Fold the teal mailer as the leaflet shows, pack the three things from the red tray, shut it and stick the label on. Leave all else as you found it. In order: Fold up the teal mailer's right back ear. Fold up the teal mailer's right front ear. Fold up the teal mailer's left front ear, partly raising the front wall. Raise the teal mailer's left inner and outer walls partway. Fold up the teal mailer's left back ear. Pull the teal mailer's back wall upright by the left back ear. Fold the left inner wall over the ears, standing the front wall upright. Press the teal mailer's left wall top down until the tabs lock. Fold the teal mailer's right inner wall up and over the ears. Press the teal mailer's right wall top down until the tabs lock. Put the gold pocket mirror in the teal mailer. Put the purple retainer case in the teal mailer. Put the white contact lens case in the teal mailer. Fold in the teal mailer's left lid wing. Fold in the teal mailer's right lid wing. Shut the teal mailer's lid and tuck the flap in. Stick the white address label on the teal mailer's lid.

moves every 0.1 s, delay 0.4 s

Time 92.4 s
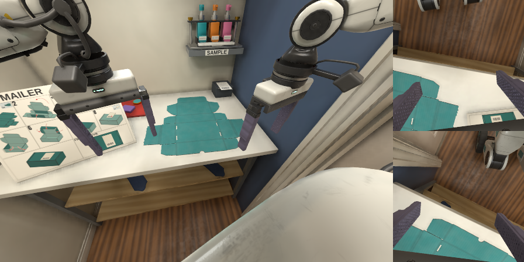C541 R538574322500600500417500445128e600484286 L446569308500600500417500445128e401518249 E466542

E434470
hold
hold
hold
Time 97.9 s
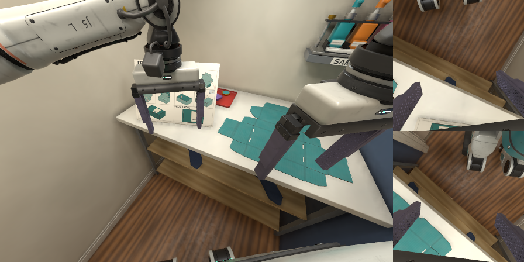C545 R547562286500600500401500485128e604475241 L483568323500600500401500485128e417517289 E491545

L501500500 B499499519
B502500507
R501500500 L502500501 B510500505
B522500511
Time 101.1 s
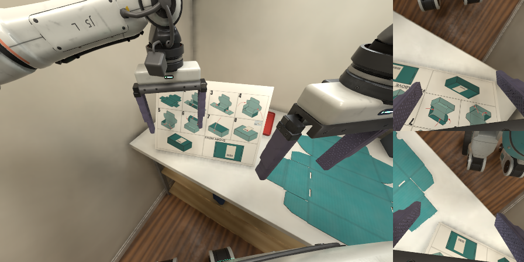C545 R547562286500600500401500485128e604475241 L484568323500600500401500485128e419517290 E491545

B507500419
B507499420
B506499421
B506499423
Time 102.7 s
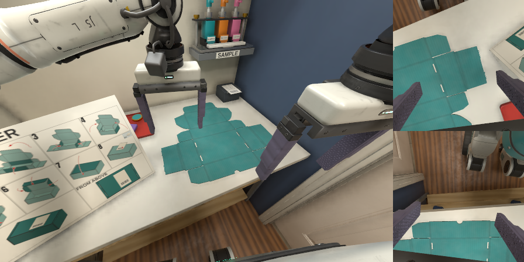C545 R547562286500600500401500485128e604475241 L484568323500600500401500485128e418517289 E491545

R499500501 L499500500
hold
hold
hold
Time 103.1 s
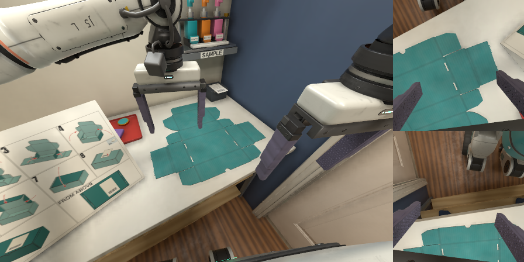C545 R547562286500600500401500485128e604475241 L484568323500600500401500485128e418517290 E491545

hold
hold
R501499501
R502498502501501501500
R504497503501503502500
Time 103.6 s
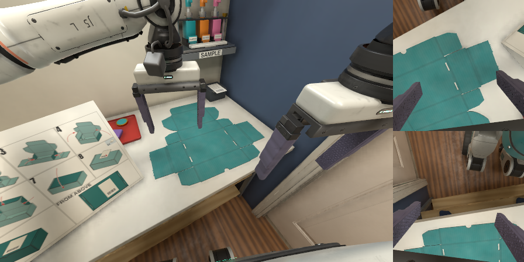C545 R547562286500600500401500485128e604475241 L483568323500600500401500485128e418517289 E491545

R506497505502504503500
R508495506503504504500e509508489
R509494507502505505500e511509486
R510494507503506505500e513512487
R511494508503506506500e516515486
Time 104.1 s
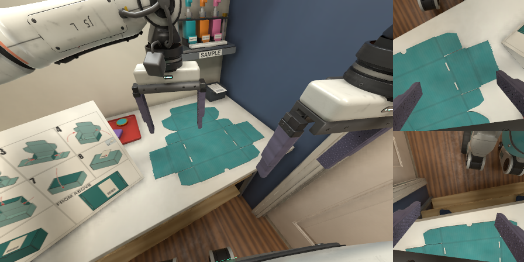C545 R548561287498600501401498488128e607477239 L483568323500600500401500485128e418517290 E491545

R512494508503506507500e517517486
R513495508503507508500e518520486
R513496507502507508500
R512498506502506509500
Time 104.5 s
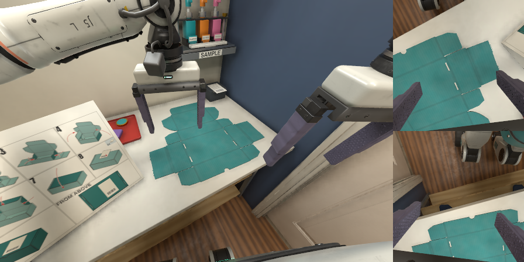C545 R552558290490599506401490496128e613483233 L483568323500600500401500485128e418517289 E491545

R511499507502505510500
R509501507502504510500e519533493
R507503506501502510500e518535498
R503505506500501511500e517536501
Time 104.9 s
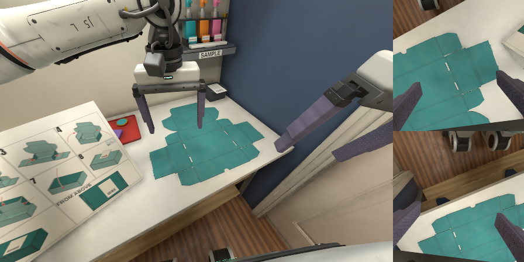C545 R558557293478597511403477505128e622494227 L483569323500600500401500485128e418517290 E491545

R500506506500500510500e515536505
R496508506500498509500e513536510
R493509506499497509500e511535515
R490510506499495508500e509534519
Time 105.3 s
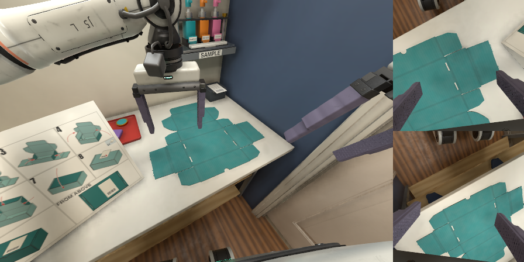C545 R561557296462591515409460509128e630509225 L483568323500600500401500485128e418517290 E491545

R486510506499493506500e506529525
R483511506499492504500e503525530
R482511505499491503500e502522530
R481510504499490501500e499516532
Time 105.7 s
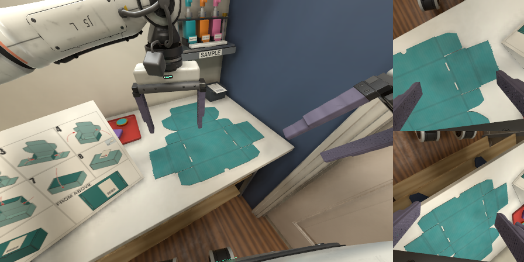C545 R559561299448584512416447507128e635525231 L483568323500600500401500485128e418517289 E491545

R481510504500490499500e496509534
R482510503500490497500e494507533
R484510503500490495500e492501533 Le501500500
R486510503501490493500e490494531
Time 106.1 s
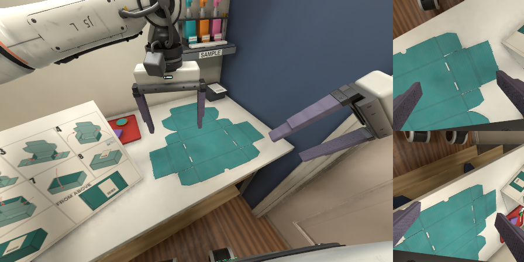C545 R552565301441581504419442496128e635534245 L483568323500600500401500485128e418517289 E491545

R488510504502489491500e489488531 Le499499499
R492510504502491490500e488484527
R496508504502493490500e489484522
R499507505503493489500e489480519
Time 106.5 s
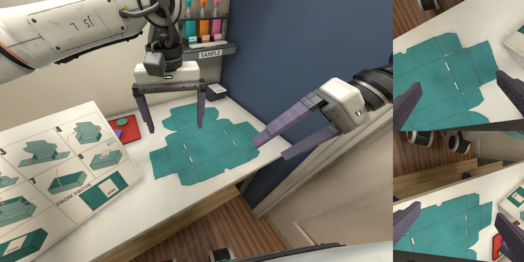C545 R544570303446584495417446484128e632535260 L483569323500600500401500485128e418517290 E491545

R503507506503494488500e489479516
R506505507503495488500e489479513
R508504508503496489500e489479510
R509503508504498489500e490479507
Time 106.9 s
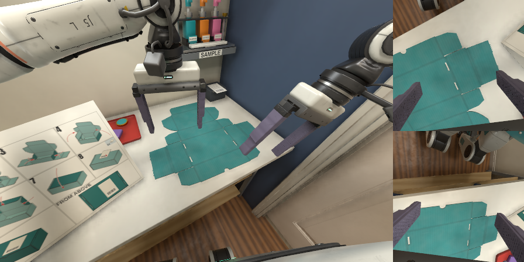C545 R541574305461592491413460470128e627527271 L483568323500600500401500485128e418516289 E491545

R510502507504499490500e491480504
R511500507503499490500e491480503
R511499507503499491500e492483502
R510499506503499493500e493487501
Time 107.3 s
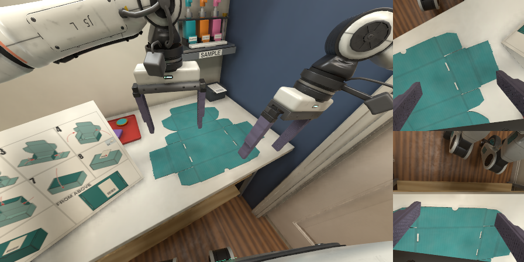C545 R544576308479597493410478462128e622518275 L483568323500600500401500485128e418516289 E491545

R509499505502500494500e495489500
R507499504501500495500e495491501
R505499503501500497500e496493500
R503499502501500498500
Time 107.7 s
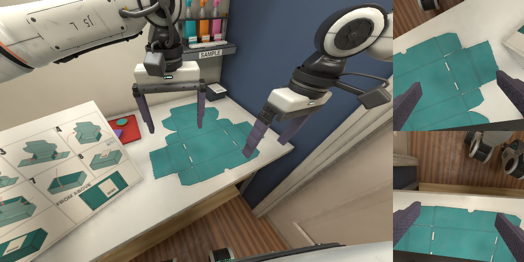C545 R549576311493600498409493460128e619510276 L483568323500600500401500485128e418516289 E491545

hold
hold
R499508525500500500460 L508521509500496500472
R498517550500500500460 L517542517500492500500
